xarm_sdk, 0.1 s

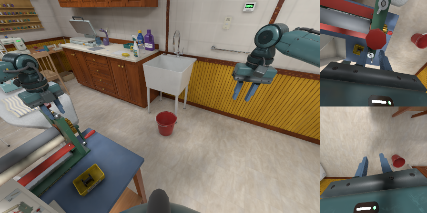R 518 -320 352, -1 1 -100, 27 96 1, 34. L 509 428 279, 1 -1 -100, 87 -49 1, 32. Base. Camera 116 -1 624, 79 -1 -62, -1 -100 0
right.set_servo_cartesian([518.2, -320.0, 352.4, 179.6, -0.4, 164.6])
right.set_gripper_position(261)
left.set_servo_cartesian([509.3, 427.8, 279.0, 179.6, 0.1, 60.3])
left.set_gripper_position(247)
base.move(0.0, 0.0, 0.0)

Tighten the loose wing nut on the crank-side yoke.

right.set_servo_cartesian([518.0, -320.0, 352.5, 179.6, -0.4, 164.6])
left.set_servo_cartesian([501.8, 421.5, 279.5, 179.6, 0.1, 60.2])
left.set_gripper_position(176)
